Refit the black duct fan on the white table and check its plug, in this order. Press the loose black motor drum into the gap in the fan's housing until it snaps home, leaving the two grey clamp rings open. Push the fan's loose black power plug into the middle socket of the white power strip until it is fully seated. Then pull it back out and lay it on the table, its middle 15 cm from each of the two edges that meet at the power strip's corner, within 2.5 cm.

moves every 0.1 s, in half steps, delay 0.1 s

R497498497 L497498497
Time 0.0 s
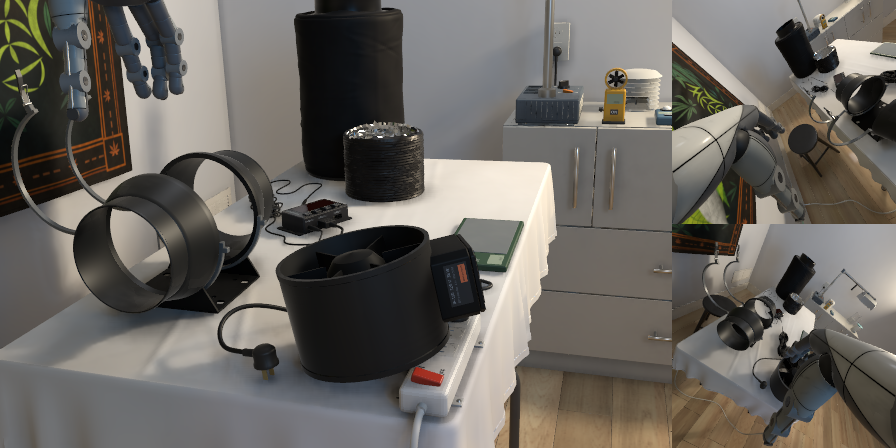C518 R445524420500600500533500594104t509490633i525612635m507613635r489613631e435518320 L349513508500600500467500406104t509510633i525388635m506387635r489387631e250464493

R507502504500498497500
R521510512499496494500
R539520524499494492500 L497498500
R559528535499490489500
R572534541499488486500
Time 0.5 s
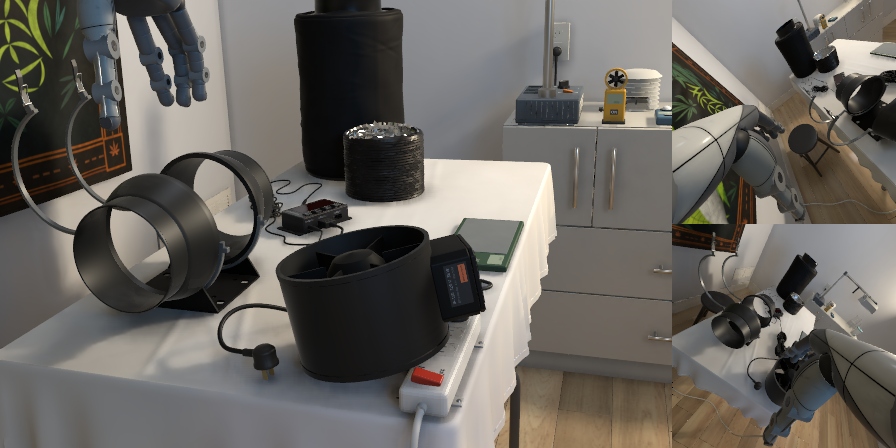C518 R454529425505600499528500596104t509490633i525612635m507613635r489613631e437516322 L349512508500600500467500406104t509510633i525388635m506387635r489387631e250464493

R575538544500488484500
R577538545500486484500
R578538543501486483500
R580538545501486483500
R580538545501488483500
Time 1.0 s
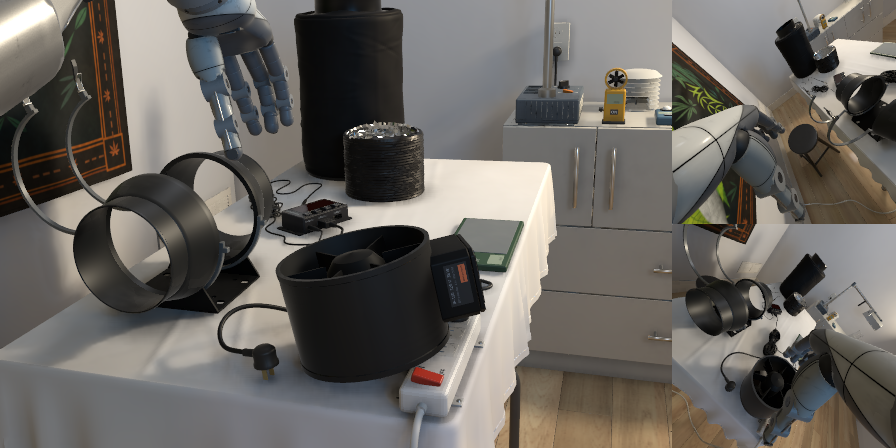C518 R476540437518598498516499599104t509490633i525612635m507613635r489613631e440513332 L349512508500600500467500406104t509510633i525388635m506387635r489387631e250464493

R579538546501488483500
R577540545501486483500
R577538545501486483500
R577538545501486483500
R577540545500488484500
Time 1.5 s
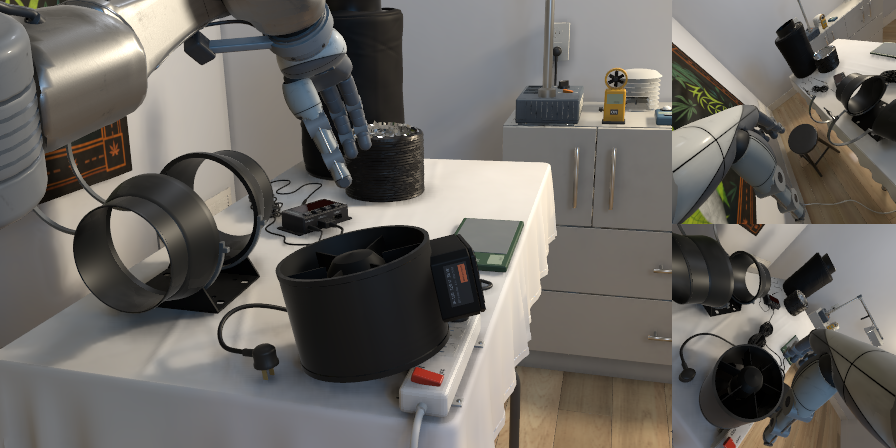C518 R498551450531595500503498600104t509490633i525612635m507613635r489613631e443517348 L349512508500600500467500406104t509510633i525388635m506387635r489387631e250464493

R577544545500490484500
R573546544500492487500
R568550540 L497498497
R555544534501498496500
R539532524
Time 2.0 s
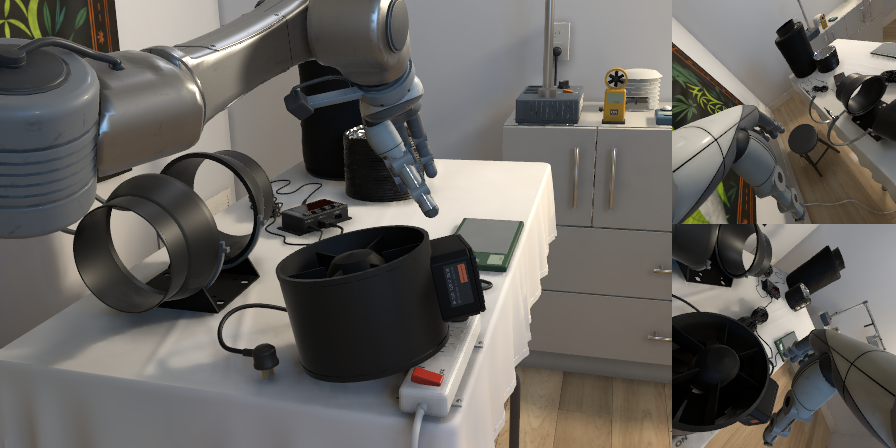C518 R518564461537593502497499600104t509490633i525612635m507613635r489613631e442523372 L349513508500600500467500406104t509510633i525388635m506387635r489387631e250464493

R520518514
R505504504
R497498500
hold
hold
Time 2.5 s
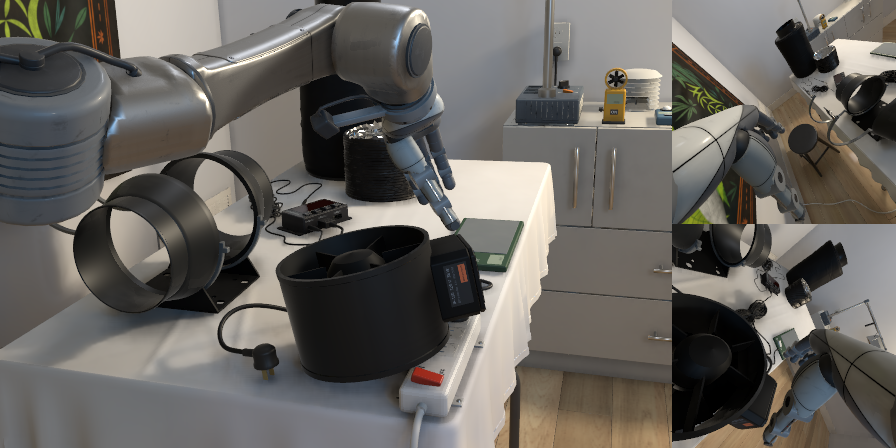C518 R521567463538592502497499600104t509490633i525612635m507613635r489613631e442524377 L349512508500600500467500406104t509510633i525388635m506387635r489387631e250464493

hold
R496496499
R494492498
hold
hold
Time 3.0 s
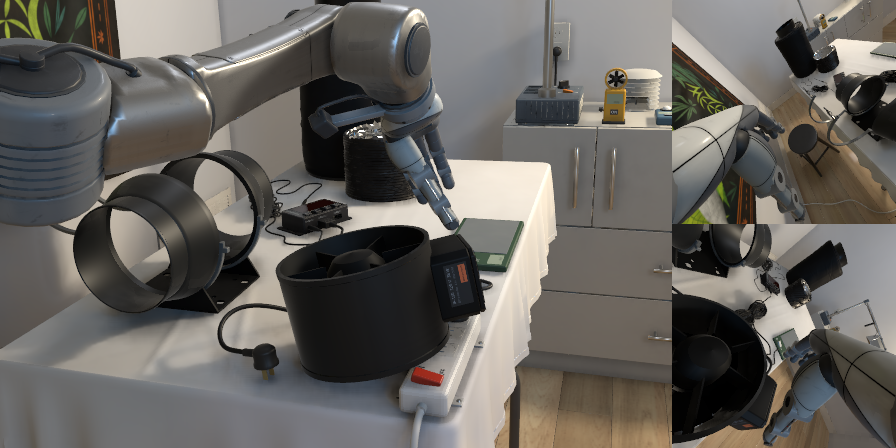C518 R521566463538592502497499600104t509490633i525612635m507613635r489613631e442524377 L349512508500600500467500406104t509510633i525388635m506387635r489387631e250464493

R494498498
hold
R497498497
R500512497
R503528497
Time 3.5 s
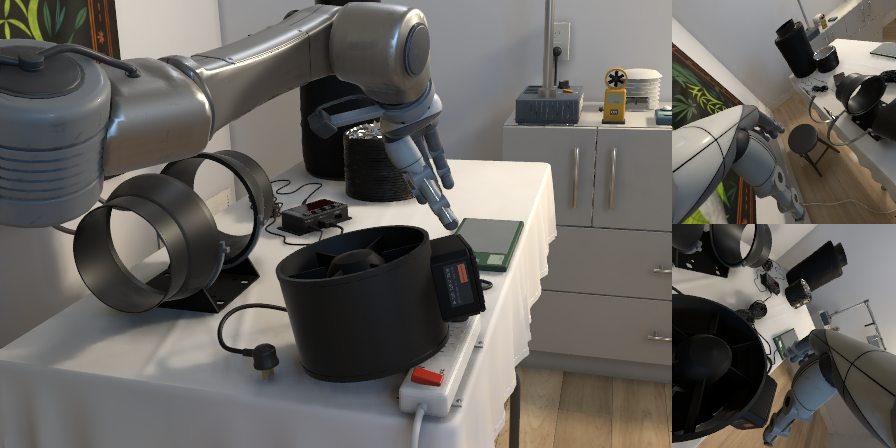C518 R521567463538592502497499600104t509490633i525612635m507613635r489613631e441524377 L349512508500600500467500406104t509510633i525388635m506387635r489387631e250464493

R505542497
R507548495
R507546495
R504538495
R500522497
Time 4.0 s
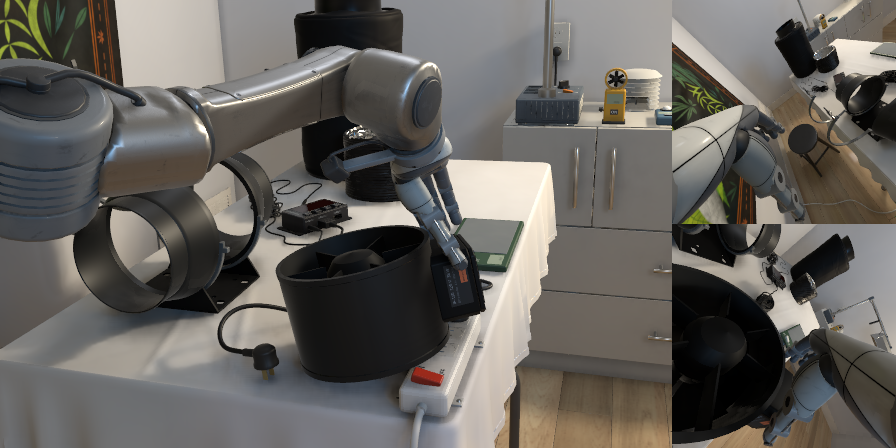C518 R524580462538592502497499600104t509490633i525612635m507613635r489613631e439528382 L349512508500600500467500406104t509510633i525388635m506387635r489387631e250464493

R498508496498500499500
hold
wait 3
Rt500503501i500497501m500497500r500497500
Rt501505501i500495501m500495500r500495500
Rm500495500r500495500
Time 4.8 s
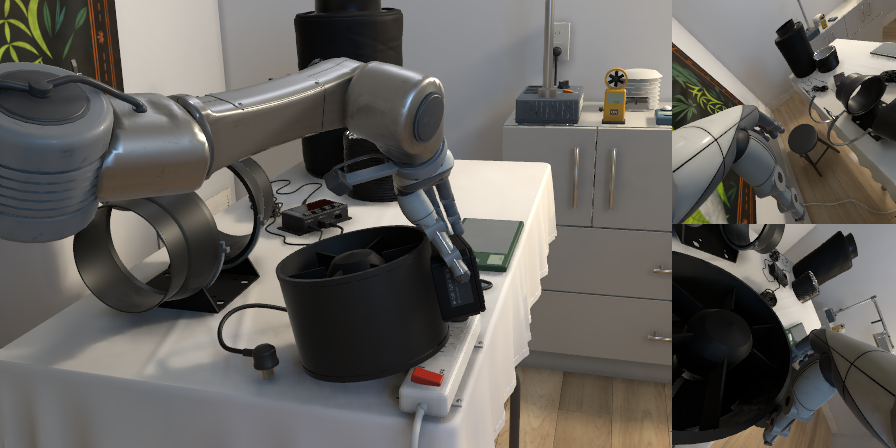C518 R524581462538592502497500600101t509493634i525609636m506610635r489610631e439529383 L349512508500600500467500406104t509510633i525388635m506387635r489387631e250464493

R494496498t501504500i500497500m500495500r500495500
Rt501503499i500497499m500495500r500495500
Rt501503500m500495500r500495500
Rt500499500i500497500m500495500r500495500
Ri500495500m500495500r500495500
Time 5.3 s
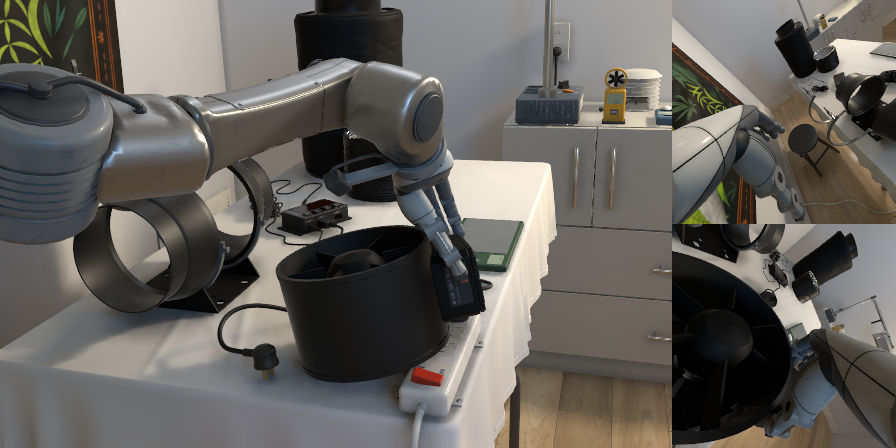C518 R524581462538592502497500600090t510496634i525604635m506602635r489602631e439529382 L349512508500600500467500406104t509510633i525388635m506387635r489387631e250464493

Ri500495500m500495500r500495500
Ri500496500m500495500r500495500
Ri500495500m500495500r500495500
Ri500495500m500495500r500495500
Ri500495500m500495500r500495500
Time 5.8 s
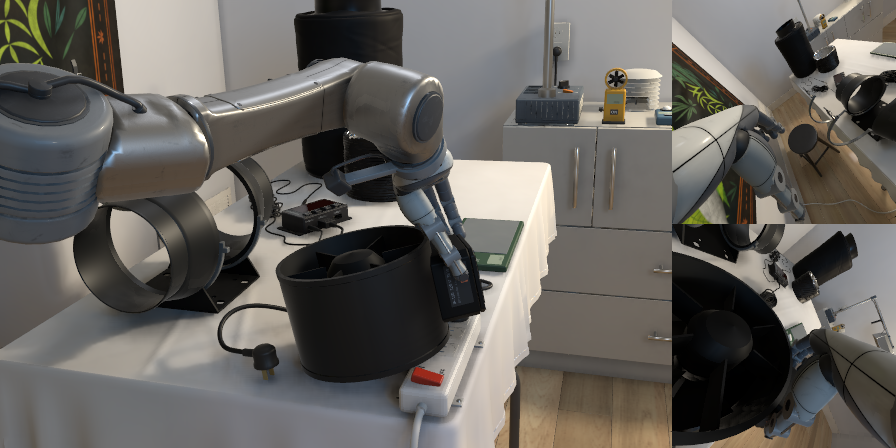C518 R524581462538592502497500600083t510495634i525595635m506595635r489594631e439529382 L349512508500600500467500406104t509510633i525388635m506387635r489387631e250464493

Ri500495500m500495500r500495500
Ri500495500m500501500r500495500
Ri500495500m500501500r500501500
Rt500508501i500497500m500498500r500499500
Rt501526502i499488499m500492499r500497500
Rt502543499i499478497m500487498r500494500
Rt502547496i498474496m500485497r500492499
Rt502546496i498473496m500485497
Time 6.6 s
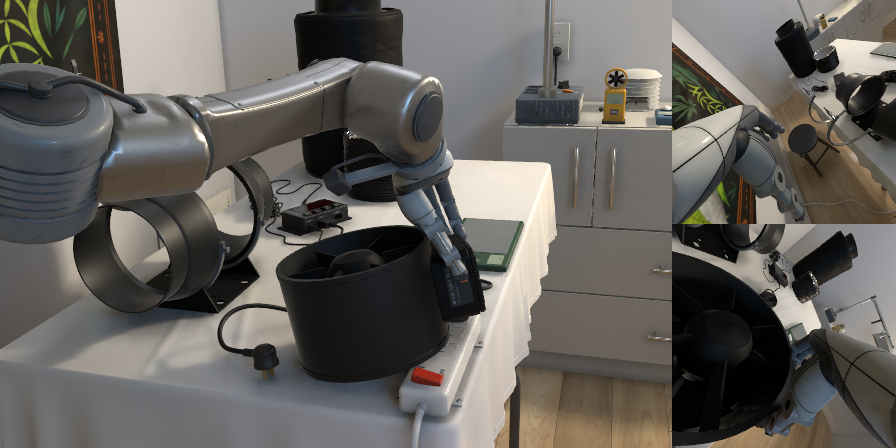C518 R524581462538592501497500600076t510499634i525591635m507592635r488591631e439529382 L349512508500600500467500406104t509510633i525388635m506387635r489387631e250464493

Rt502546496
Rt502546496r501492500
Rt502546496
Rt502546496
R497490497501500496500t502546496
R497480500499502489500t501546496
R497468500500504482500t501546496
R496456499501506477500t501546496
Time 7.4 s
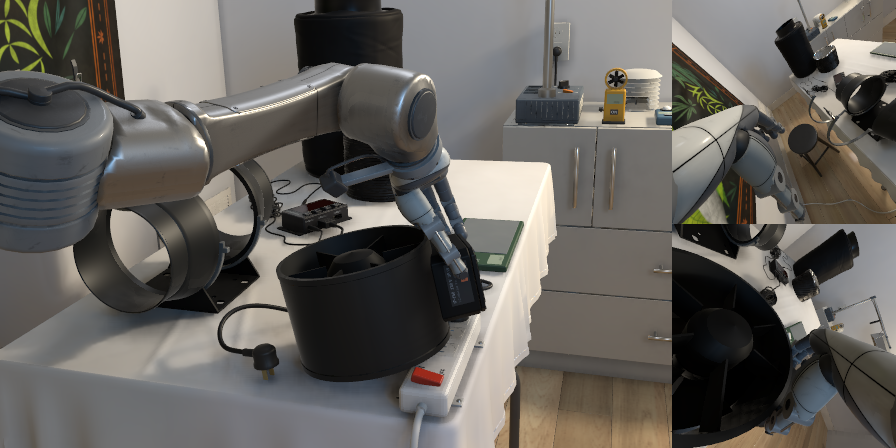C518 R525580462544590500499501600076t510499634i525591635m507592635r489591632e440530378 L350513508500600500467500406104t509510633i525388635m506387635r489387631e250464493

R493452499500506474500t501546496
R488450498499506473500t501546496
R488452498499506473500t501546496
R487462497497506475500t501546496
R487466497497504475500t501546496
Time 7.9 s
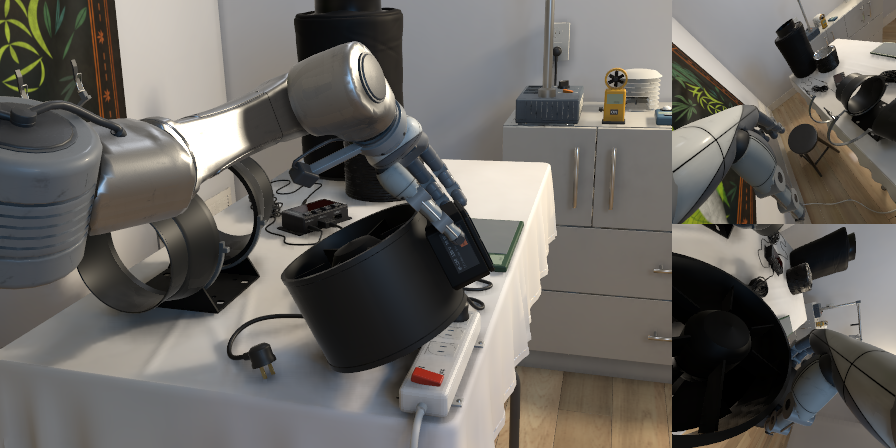C518 R524570462563577496504501600076t510499634i526591635m508592635r489591632e440533368 L349512508500600500467500406104t509510633i525388635m506387635r489387631e250464493

R485466496499504476500t501546496
R484470495499506476500t501546496
R484472495499506473500t501546496
R481474498499506473500t501546496
R480474496497506475500t501546496
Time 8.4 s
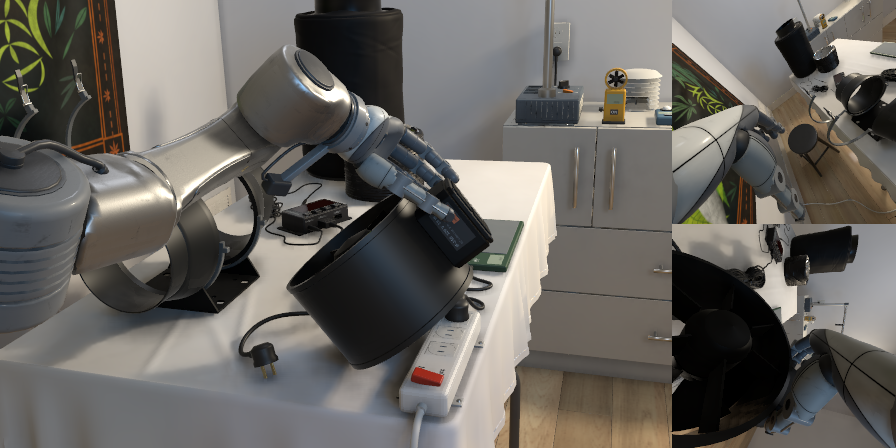C518 R521564461579561492510501600076t510499634i526591635m508592635r489591632e438539364 L349513508500600500467500406104t509510633i525388635m506387635r489387631e250464493

R477478497497506475500t501546496
R473482498499506473500t501545496m498485498
R467484499497506475500t501545496
R464486499498506477500t501545496
R470488502500504484500t501545496
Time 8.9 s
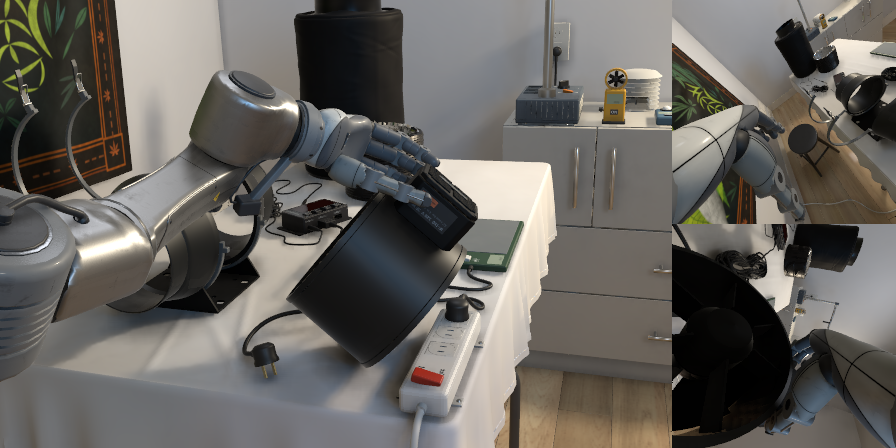C518 R515560461589543487515500599076t510499634i526591635m507592636r489590632e434547363 L349512508500600500467500406104t509510633i525388635m506387635r489387631e250464493

R484492500t501546496
Rt501546496
Rt501546496
Rt501546496
Rt502511500i499486500m500513500r500513500
Rt502515500i499487500m500518500r499518499
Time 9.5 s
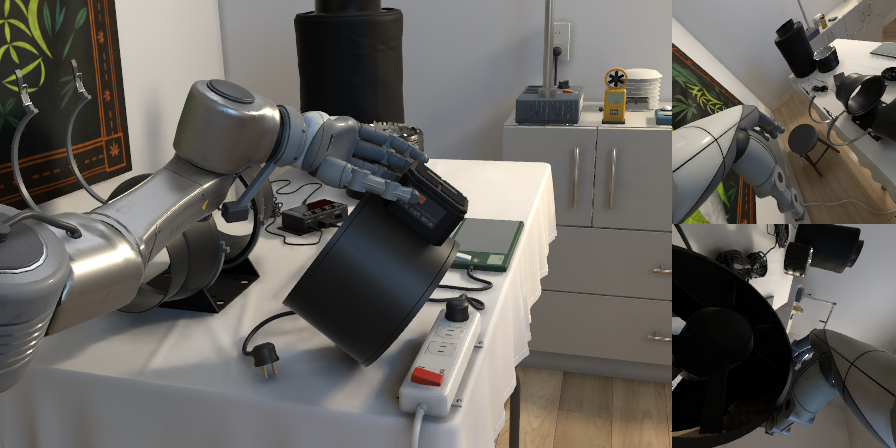C518 R513560461590540486516500599076t510499634i526591635m507593636r489590632e433548363 L349513508500600500467500406104t509510633i525388635m506387635r489387631e250464493

Rt502514500i499486500m499518500r498518498
Rt502512500m499518498r497518496
Rm500518496r497518495
Rt502511500i498484500m500518495r498517494
Rt503512500i498485500m500518494r498516493
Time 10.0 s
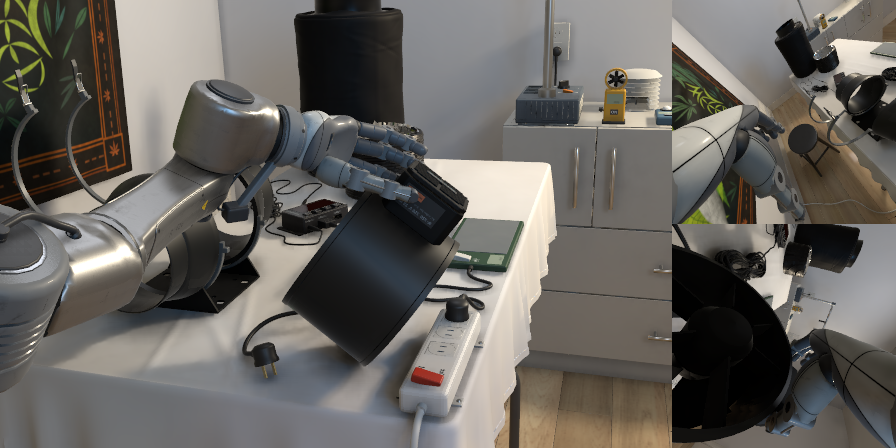C518 R513560461591540486516499599091t510500633i528593636m507623633r485621627e433548363 L349513508500600500467500406104t509510633i525388635m506387635r489387631e250464493

Rt503511500m500514495r499513494
Rt503510499m500511496r499509496
hold
hold
hold
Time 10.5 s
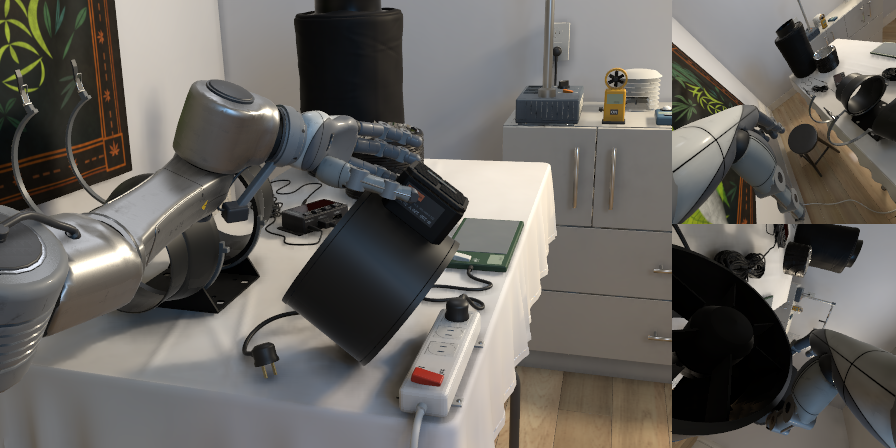C518 R513560461591540486516499599099t511503633i529596637m507642627r484637620e433548363 L349513508500600500467500406104t509510633i525388635m506387635r489387631e250464493

hold
R489494501499506502500
R481494505498512506500
R471492510497518510500
R469494513496520512500
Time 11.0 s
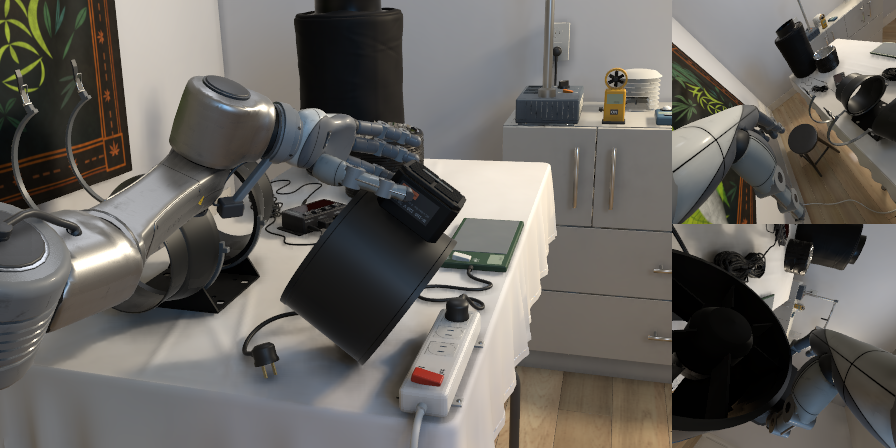C518 R511559462588542481521501598100t511503632i528596637m507642627r484637620e433548368 L349512508500600500467500406104t509510633i525388635m506387635r489387631e250464493

R470496514494522513500
R473496514497522513500
R473498514497522513500
R473498517500522513500
R473500517500522513500
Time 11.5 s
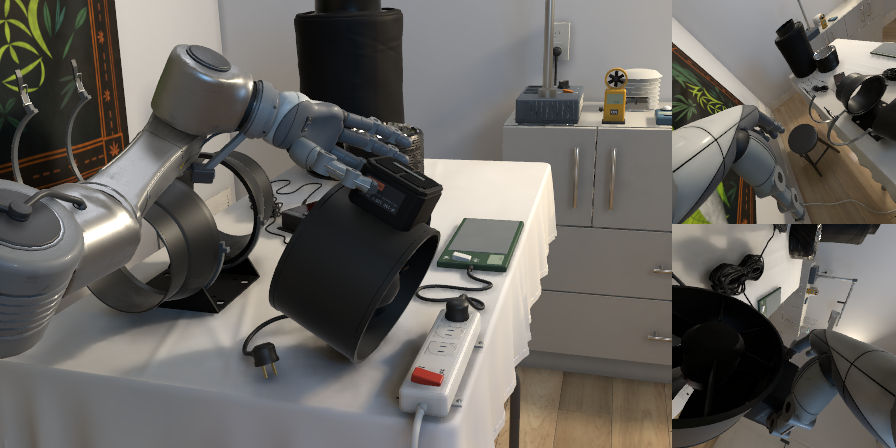C518 R504559466578551463539508592100t511503632i527596637m507642627r484637620e430549382 L349513508500600500467500406104t509510633i525388635m506387635r489387631e250464493

R475500518501524511500
R478500518501524511500
R479500519502524510500
R479502519502524510500
R481502520504522508500
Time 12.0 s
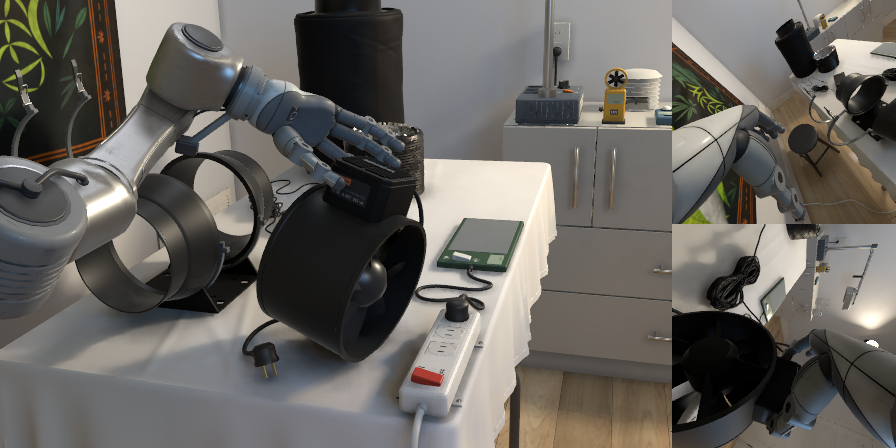C518 R497559471563559449556511582100t511502632i528595637m507642627r484637620e425547398 L349513508500600500467500406104t509510633i525388635m506387635r489387631e250464493

R481504520504522508500
R481504523503522505500
R480506528500522500500
R480508528498522496500
R481508526496516492500
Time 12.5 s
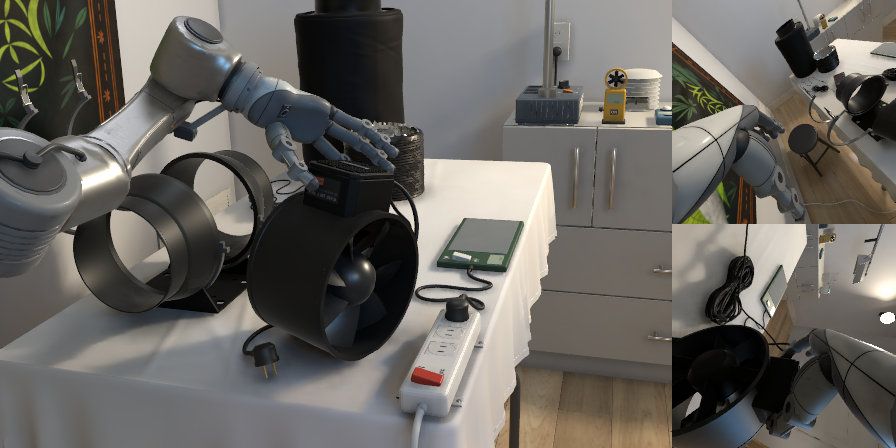C518 R492562478548563439572512569100t511502632i528595637m507642627r484637620e419543413 L349512508500600500467500406104t509510633i525388635m506387635r489387631e250464493

R481506523495510491500
R485504516
R491504508500500497500 L496500502
R493504505
R496504502
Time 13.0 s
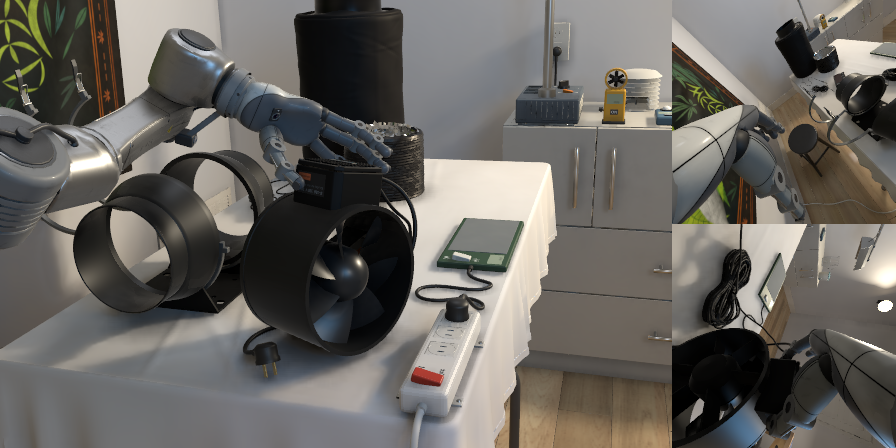C518 R490562481547558433577510563100t511501632i527594637m507642627r484637620e416542418 L349512508500600500467500406104t509510633i525388635m506387635r489387631e250464493

R496510499t501508500i499488500m500505498r500504498
R494506501t500503500i500496500m500502499r500501499
R489500507t500499500i501500500m500499500r500499500 L497498500
R483488517i501501500m500497501
R480476525t500499500r500499501
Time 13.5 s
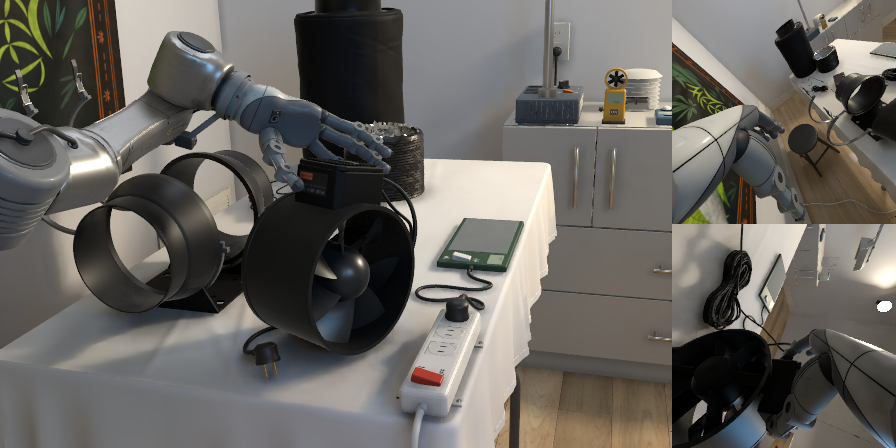C518 R489563482547558434577510563103t510499632i527595637m507643626r484638620e415541420 L349512508500600500467500406104t509510633i525388635m506387635r489387631e250464493

R474466528503500503500t500497500i500505500m500493503r501495504
R476462527506500508500t499493501i499512500m500483507r503486508
R490466512510500516500t499492501i498514499m500478507r504484508
R504472498515500523500t499494500i498510498m500481505r503485507 L497498497
R510476490520502526500i499505499m500488503r502490504
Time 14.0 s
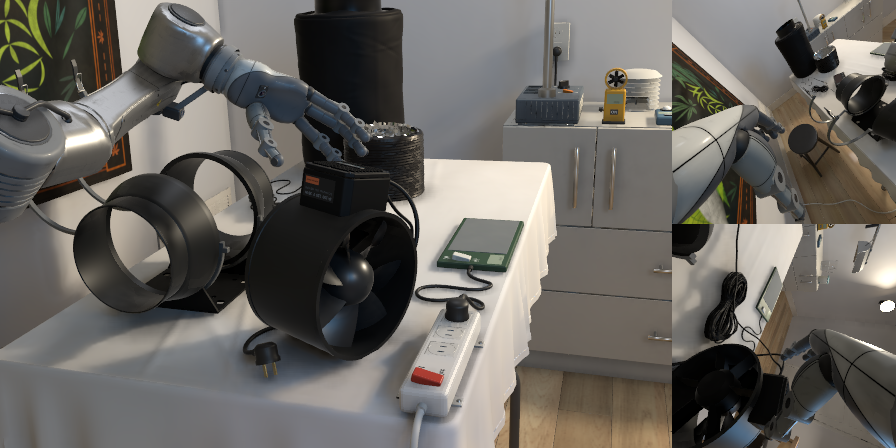C518 R485555488542566437576513564104t509492633i526609636m507623633r487623628e414536424 L349512508500600500467500406104t509510633i525388635m506387635r489387631e250464493

R512474489521502528500m500494501r501493502
R510474490520500526500t500499500i500503499m500496500
R510474490520500526500m500498500
R512476489520502529500
R513480485521504528500
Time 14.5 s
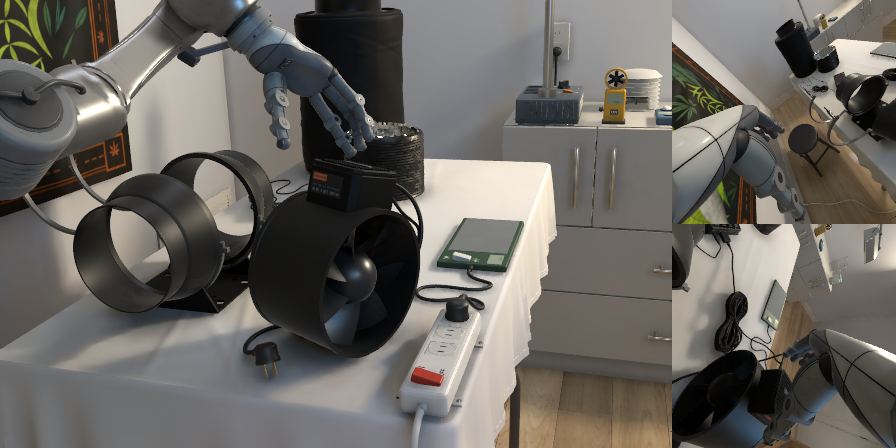C518 R488550486522584451572520566104t509489633i525612635m507613635r488614631e418529423 L349512508500600500467500406104t509510633i525388635m506387635r489387631e250464493

R515486481522504523500
R518490478524506522500
R516494477525508523500
R516494477525508523500
R516494477524508522500
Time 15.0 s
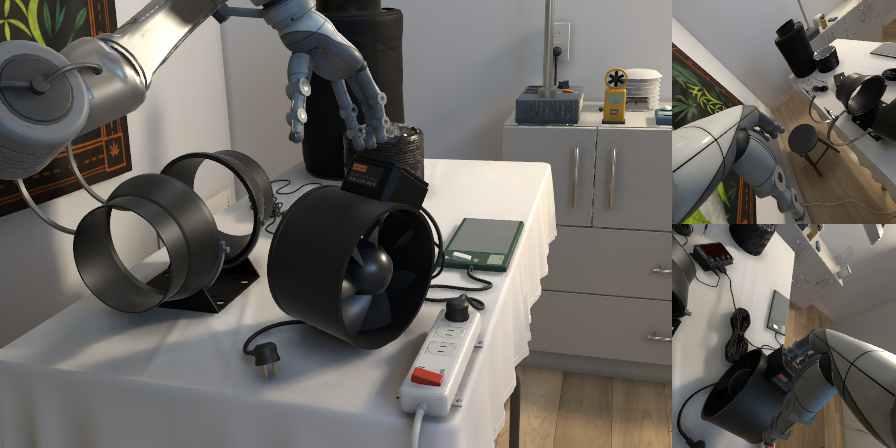C518 R492549482499595470571522567104t509489633i525612635m507613635r488614631e423527419 L349512508500600500467500406104t509510633i525388635m506387635r489387631e250464493

R516496477524508522500
R516496477525508523500
R517496475525508523500
R517496475524508522500
R516498477524508522500
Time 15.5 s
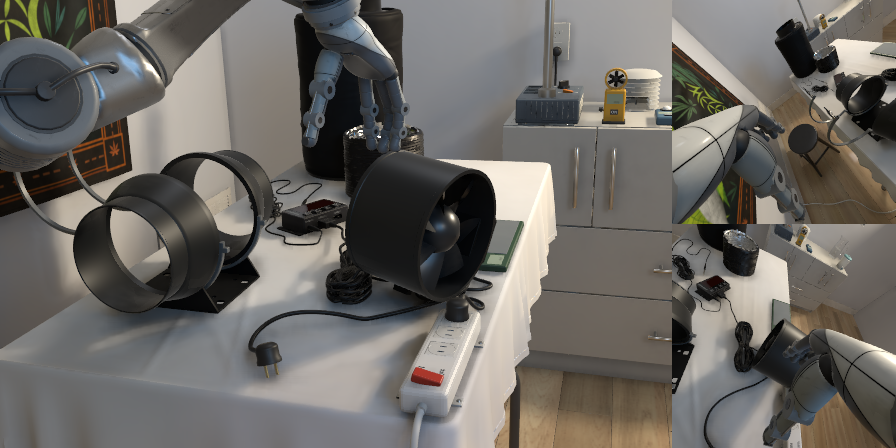C518 R497548478477597492571522567104t509489633i525612635m507613635r488614631e427525414 L349512508500600500467500406104t509510633i525388635m506387635r489387631e250464493

R514502480525508523500
R512506479525508523500
R511510478524508522500
R509512479524508522500
R509514479524508522500
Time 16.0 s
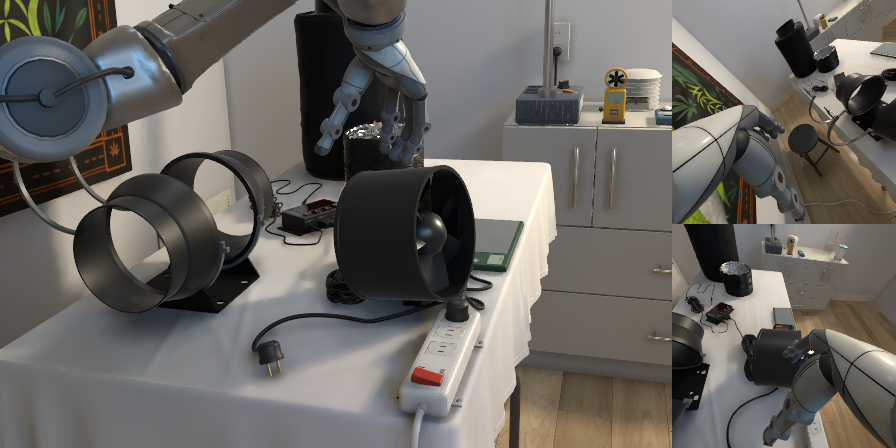C518 R500550473457589516570523567104t509489633i525612635m507613635r488614631e431524408 L349512508500600500467500406104t509510633i525388635m506387635r489387631e250464493

R508514478524508522500
R506514479524508522500
R505512481522508521500
R504508485517506517500
R502506488512504510500
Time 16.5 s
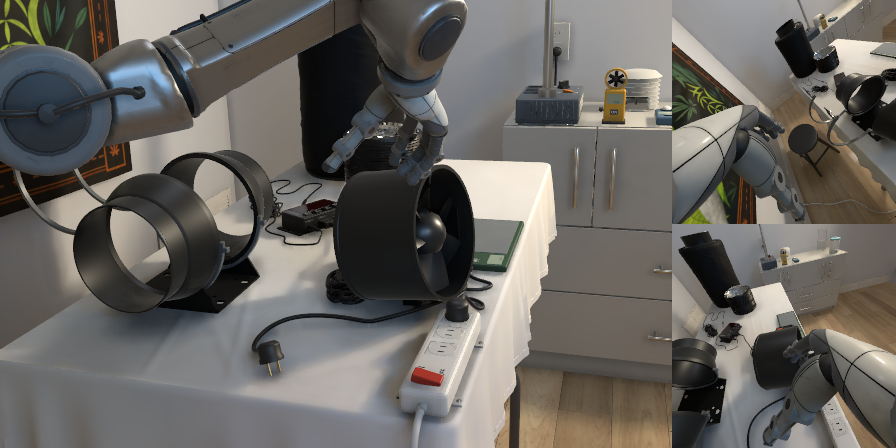C518 R503554470442573536570523567104t509489633i525612635m507613635r488614631e434523403 L349512508500600500467500406104t509510633i525388635m506387635r489387631e250464493

R498500493506502505500
hold
hold
hold
hold
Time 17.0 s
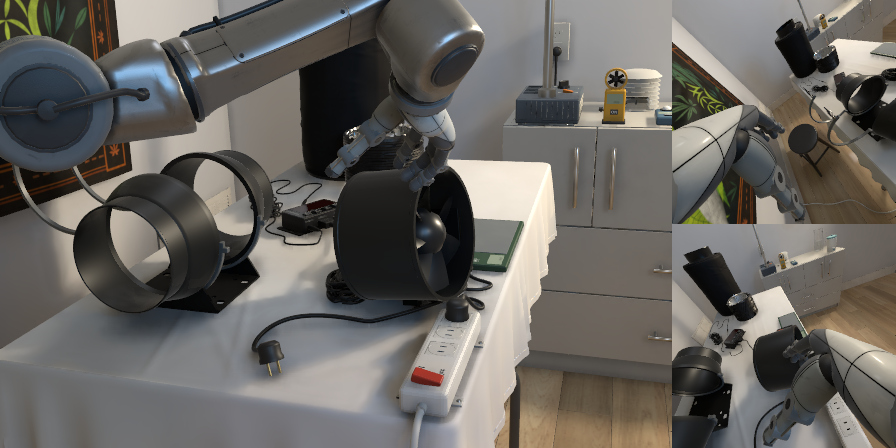C518 R504555469440569540570523567104t509489633i525612635m507613635r488614631e434522402 L349512508500600500467500406104t509510633i525388635m506387635r489387631e250464493

hold
R491498495
hold
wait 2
Rt499496499i501510496m500511498r499511497
Rt498486495m499518495r497517493
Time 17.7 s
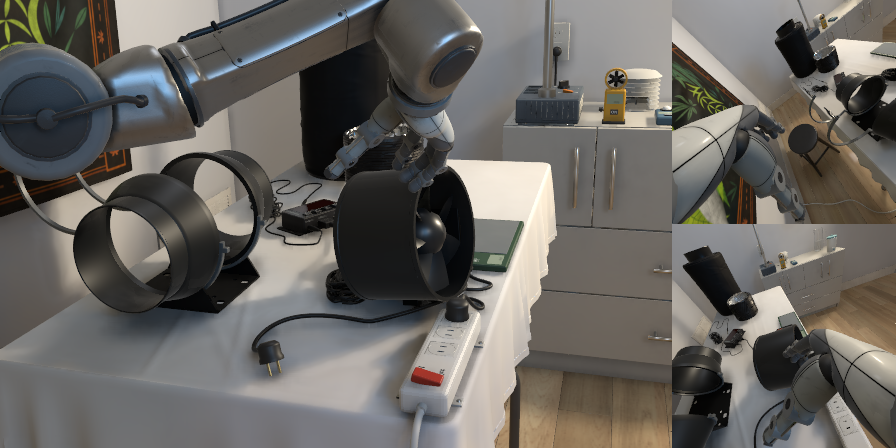C518 R503555469440569540570523567104t509489633i525615634m507616635r488616630e434524402 L349512508500600500467500406104t509510633i525388635m506387635r489387631e250464493

Rt498486494i501509496m499518494r496517493
Ri500508496m499514495r497517491
Ri500508495m500509497r498512493
Ri501509494m500506498r499509494
Ri501510494m500505499
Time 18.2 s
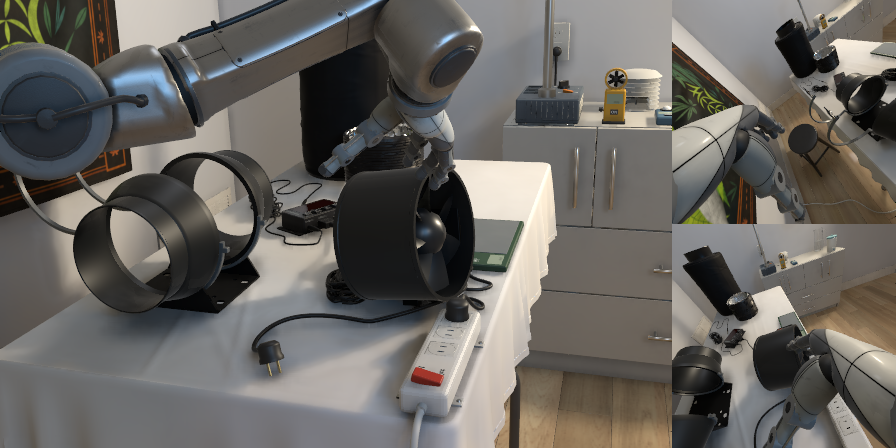C518 R503555469440569540570523567104t507475627i526629627m506638628r484641618e434524402 L349512508500600500467500406104t509510633i525388635m506387635r489387631e250464493

Ri501514491m500505499
Rm500504499r500501500
Rm500503499
hold
hold
R496494502500506497500
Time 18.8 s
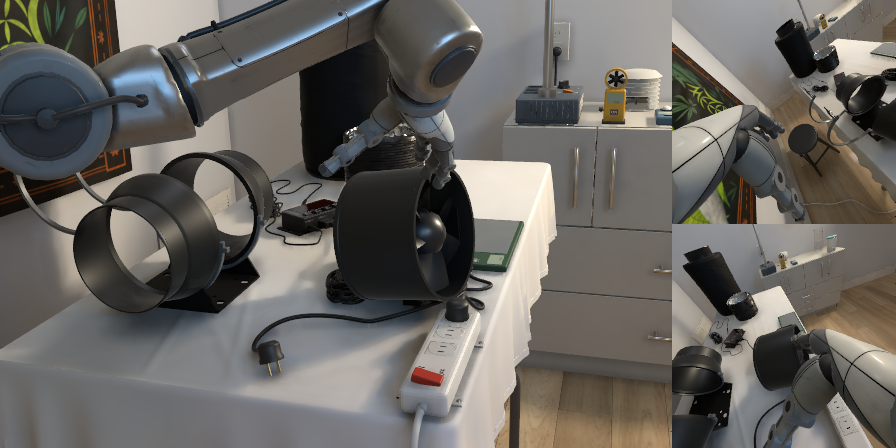C518 R503555469440569540570523567104t507475627i527642619m506645626r484644617e434524402 L349512508500600500467500406104t509510633i525388635m506387635r489387631e250464493

R495492506498514496500
R494492511496520492500
R495492516495526491500
R495490519496530489500
R495488522496532489500
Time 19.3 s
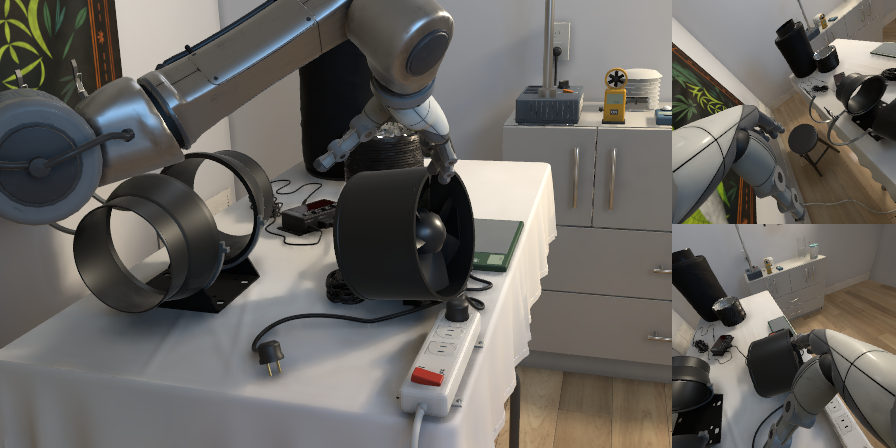C518 R504554472452574547582520553104t507475627i527642618m506645626r484644617e428538404 L349512508500600500467500406104t509510633i525388635m506387635r489387631e250464493

R495490522496532489500
R495490522494530488500
R496490520494530488500
R496490520494530488500
R497490523494532488500
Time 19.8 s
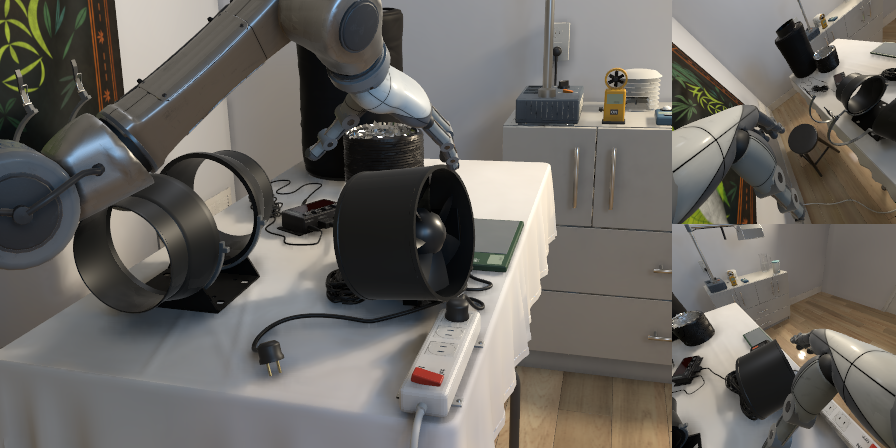C518 R505552478476580555596512526104t507475627i527642618m506645626r484644617e420546409 L349512508500600500467500406104t509510633i525388635m506387635r489387631e250464493

R495490525494532488500
R495494525494532488500
R497500526494530488500
R498504527493530489500
R498506527493532489500
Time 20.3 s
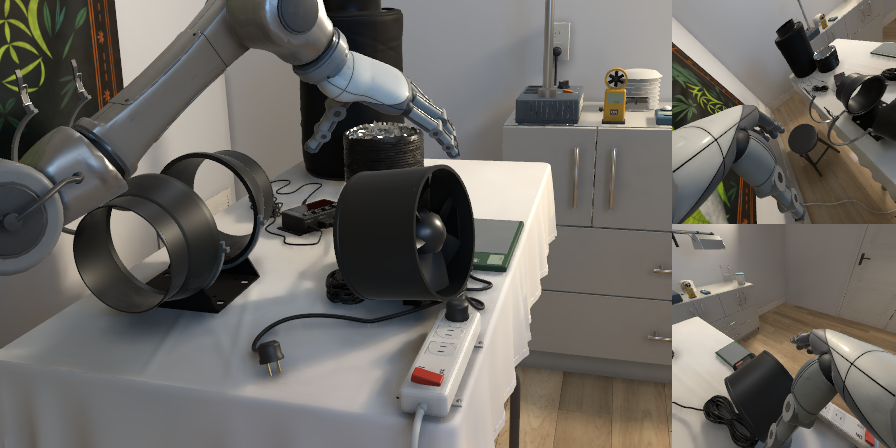C518 R506551485501584554600502496104t507475627i527642618m506645626r484644617e413548416 L349512508500600500467500406104t509510633i525388635m506387635r489387631e250464493

R497510529494532488500
R496512530494532488500
R496510530494532488500
R496510530494532488500
R498510527494530488500
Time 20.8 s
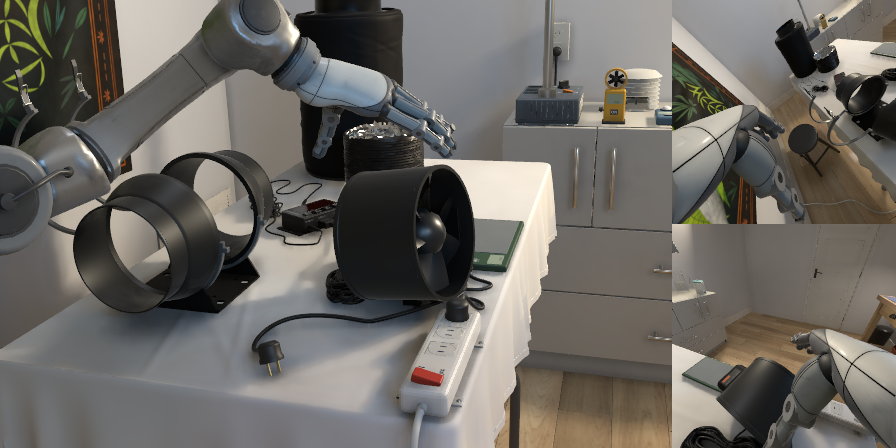C518 R507554493524586546594491467104t507475627i527642618m506645626r484644617e408545424 L349512508500600500467500406104t509510633i525388635m506387635r489387631e250464493

R498508527496528489500
R498506522498522490500
R497504513498516493500
R497500503498508496500
hold
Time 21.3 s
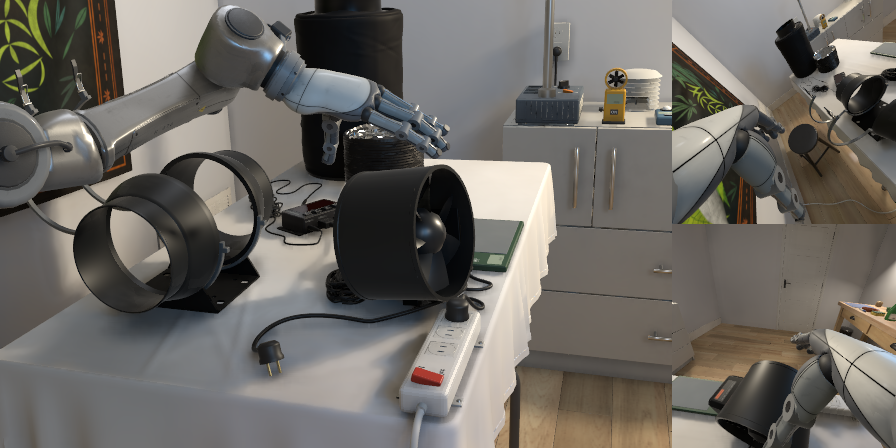C518 R508557498540584536584482448104t507475627i527642618m506645626r484644617e407538430 L349512508500600500467500406104t509510633i525388635m506387635r489387631e250464493

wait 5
R497496497
hold
hold
R499508504
R500520510
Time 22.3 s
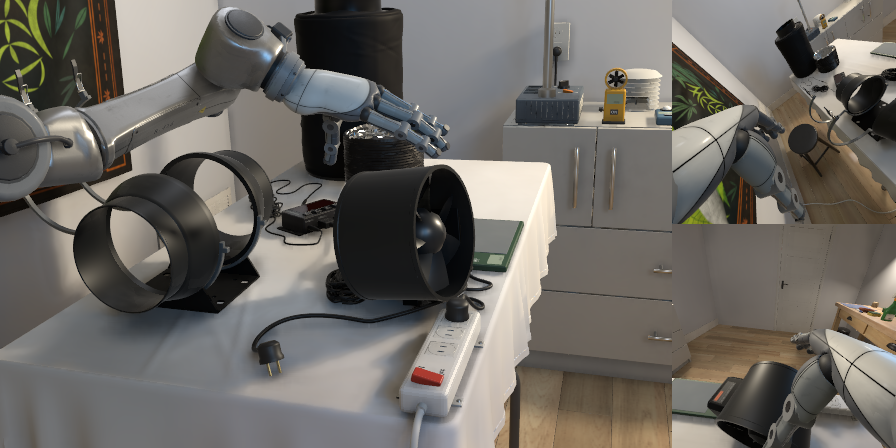C518 R508557498540584536584482448104t507475627i527642618m506645626r484644617e407537430 L349512508500600500467500406104t509510633i525388635m506387635r489387631e250464493

R503526513
R507526514
R510522510
R507518504
R501508498 L497498497
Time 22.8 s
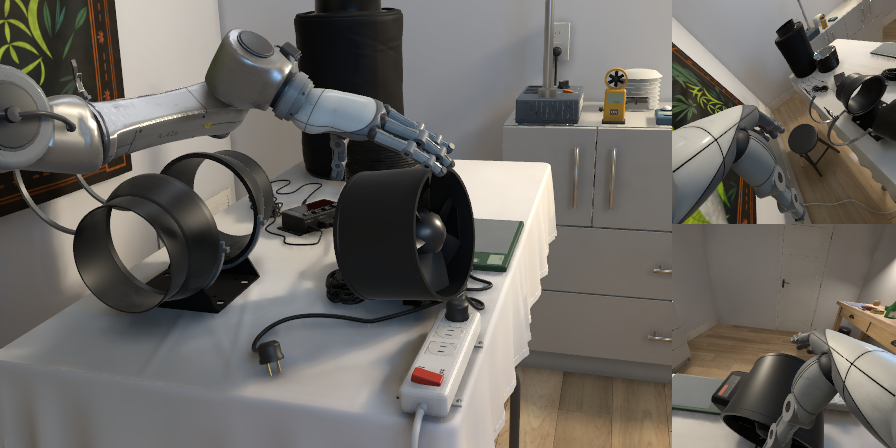C518 R511565503540584535584482448104t507475627i527642618m506645626r484644617e408528434 L349512508500600500467500406104t509510633i525388635m506387635r489387631e250464493

R497500495
hold
R494494495500502500500
hold
R492494494
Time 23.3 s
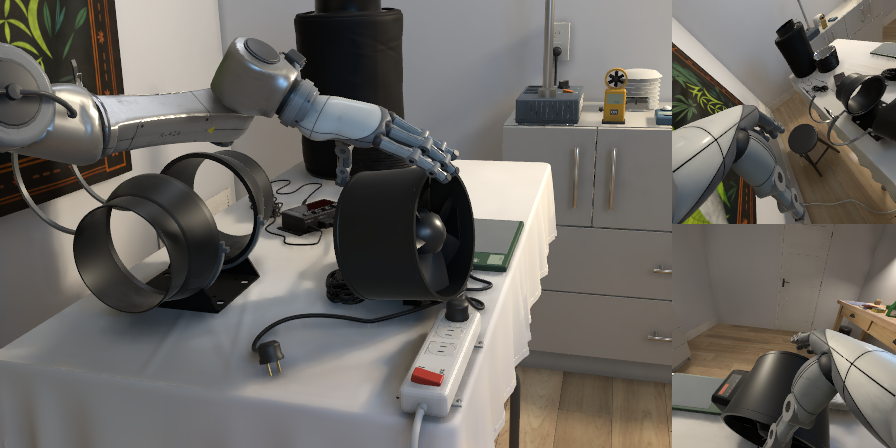C518 R512566503540584535583482448104t507475627i527642618m506645626r484644617e408524435 L349512508500600500467500406104t509510633i525388635m506387635r489387631e250464493

hold
hold
hold
hold
Rt502517507m501485507
Rt503522507m501482508
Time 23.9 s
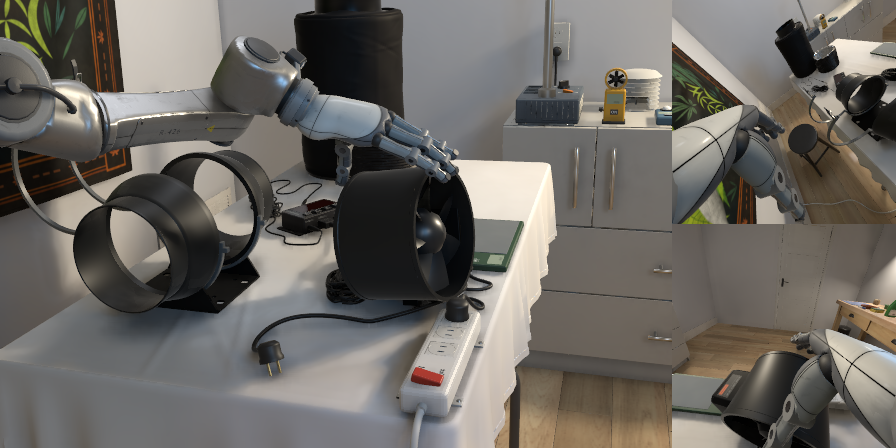C518 R511566503540584535583482448104t507475627i527642618m506644627r484644617e408525435 L349512508500600500467500406104t509510633i525388635m506387635r489387631e250464493

Rt504531508m501482508
Rt501511503m501481505
Rt499492498m503481505
Rt499495500m504482505
Rt500501501m503489503
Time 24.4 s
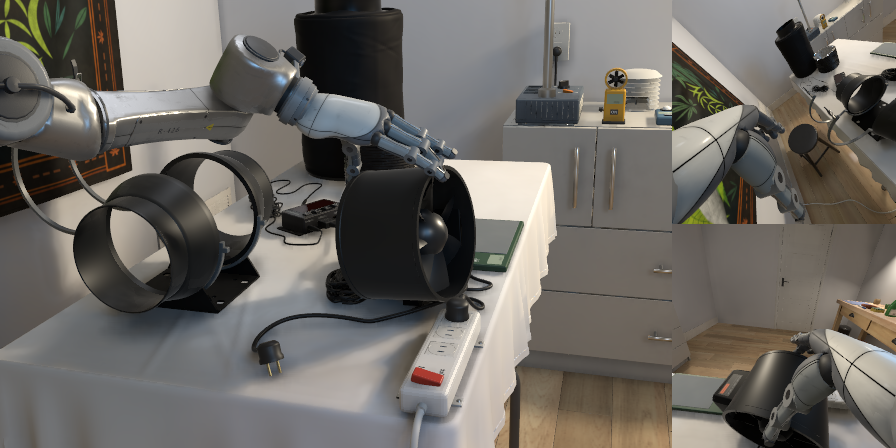C518 R511566503540584535583482447104t508486631i527642618m509622636r484644617e408525435 L349512508500600500467500406104t509510633i525388635m506387635r489387631e250464493

Rt501507503m502493502
Rt501505502m501492502
R493496496t502503501m501491502 L496498499
Rt502504501
hold
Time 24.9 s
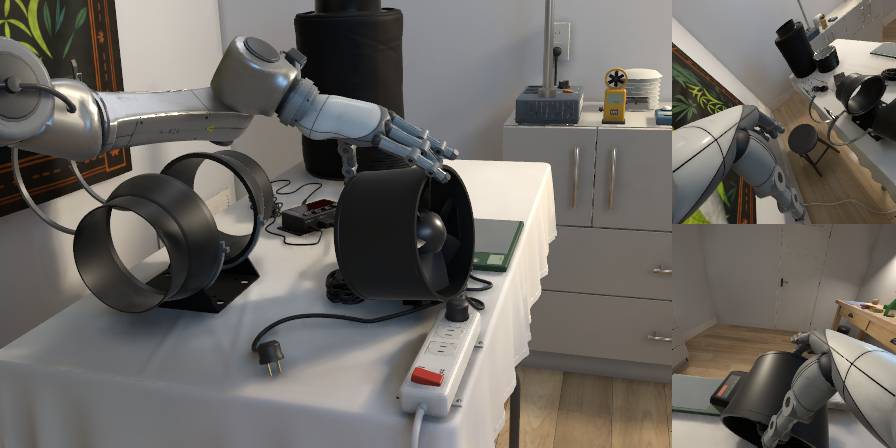C518 R512566503541584535583482447104t508486632i527642618m510621636r484644617e408525435 L349512508500600500467500406104t509510633i525388635m506387635r489387631e250464493

R491496495501498498500
R486496491504496498500
R482496478505496497500
R478498467507496498500
R478500461507496498500 L497498497
